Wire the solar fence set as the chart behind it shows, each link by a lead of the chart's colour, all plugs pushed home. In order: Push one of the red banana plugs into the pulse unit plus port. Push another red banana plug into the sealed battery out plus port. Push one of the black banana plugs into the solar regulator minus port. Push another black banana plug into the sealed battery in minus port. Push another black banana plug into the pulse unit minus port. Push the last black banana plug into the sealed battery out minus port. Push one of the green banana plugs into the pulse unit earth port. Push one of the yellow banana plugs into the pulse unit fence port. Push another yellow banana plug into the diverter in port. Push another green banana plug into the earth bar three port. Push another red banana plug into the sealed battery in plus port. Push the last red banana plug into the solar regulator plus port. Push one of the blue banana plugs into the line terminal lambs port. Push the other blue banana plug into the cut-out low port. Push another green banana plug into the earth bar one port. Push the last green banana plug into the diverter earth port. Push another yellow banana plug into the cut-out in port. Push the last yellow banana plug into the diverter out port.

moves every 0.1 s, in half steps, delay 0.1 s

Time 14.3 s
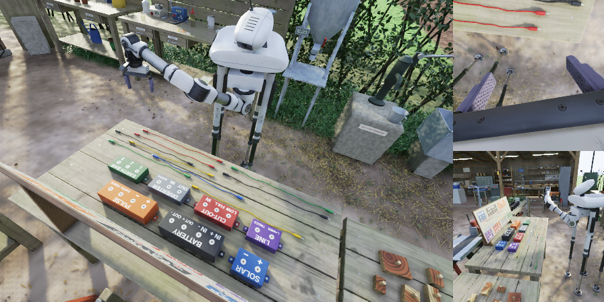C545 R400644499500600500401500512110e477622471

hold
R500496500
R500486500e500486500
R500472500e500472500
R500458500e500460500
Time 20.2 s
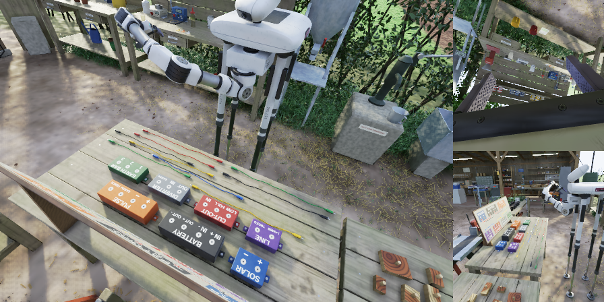C545 R407599564527553580413549497110e457596463

R493404523545464401500e506530469
R479400509543470393500e508530469
R463404493544474385500e506532469
R444414478543480379500e508534469
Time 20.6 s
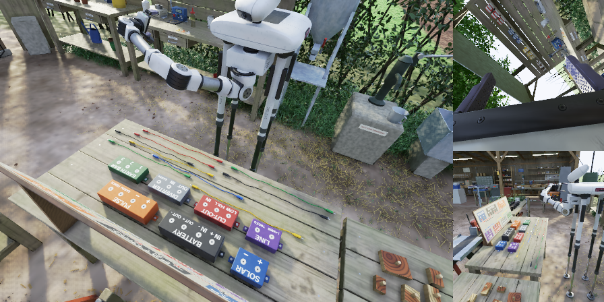C545 R407580570525505597464593504110e458602458

R430428463543486373500e510532468
R417446453544492369500e508534471
R409470444543498365500e512534468
R405496441545504364500e514536468
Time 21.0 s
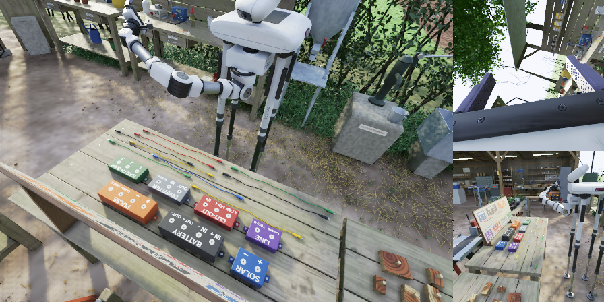C545 R393564563499464593546583533110e460608451

R407522440547508364500e514534470
R411548444547512364500
R424570450548516366500
R440588458550516368500
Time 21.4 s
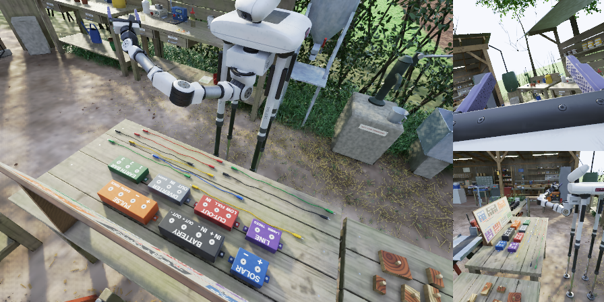C545 R374568551461454580591497542110e462614446

R457604468550518370500
R477616477549520372500e519520475
R494624483545518372500e523508475
R509638480538514371500e526510472
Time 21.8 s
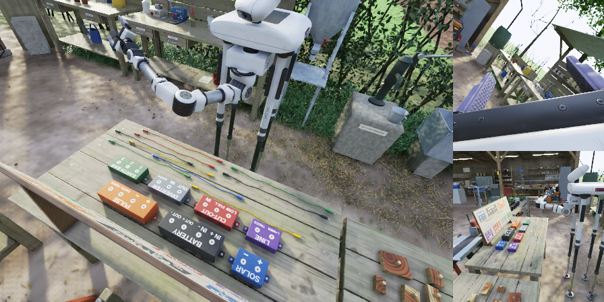C545 R365585545439472574559422519110e465622440

R517656465529504375500e528506472
R522660442514496385500e538494466
R525656418502486399500e540482468
R531648403493480410500e540480470
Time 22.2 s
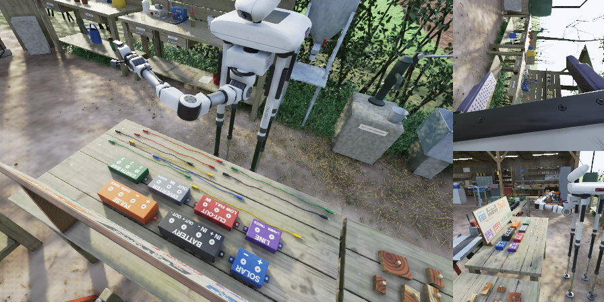C545 R367618537436516575467406492110e472623434

R535636394490476419500e542474472
R543620393490474427500e539474476
R548604396488474433500e539474478
R553588404489476439500
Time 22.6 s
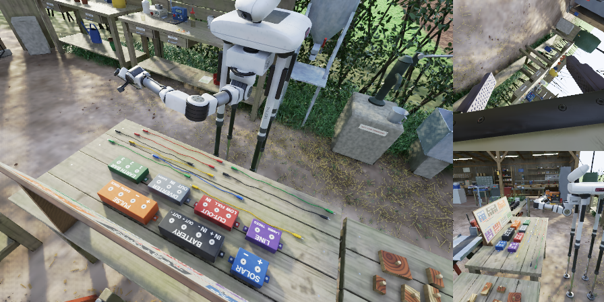C545 R375646517447554565421440486110e481618428

R552572412492476447500
R552558424494478454500
R548546437492480461500
R541536448494484469500
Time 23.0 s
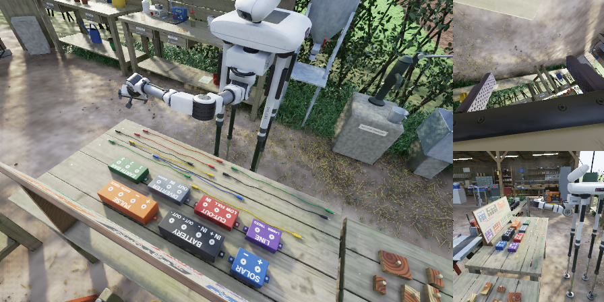C545 R386662499462575554408472473110e487615425

R531526459497488476500
R522518473497492482500
R512510484499496490500
R505504495497498496500
